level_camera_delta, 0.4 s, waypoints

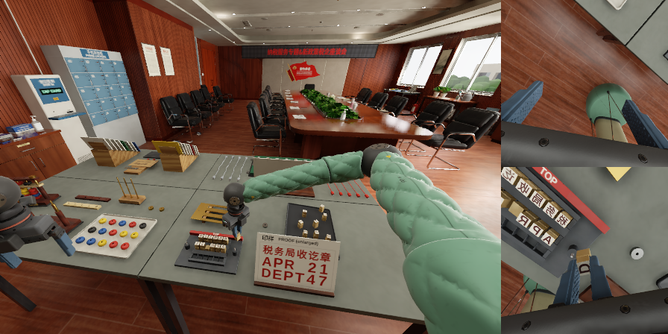R -56 615 526, 0 100 0, 69 0 73, 15. L -562 443 297, 0 100 0, 96 0 28, 110. Camera 736, 0 48 88, 100 0 0

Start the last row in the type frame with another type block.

R440508448500440500485 L500500500500500500500
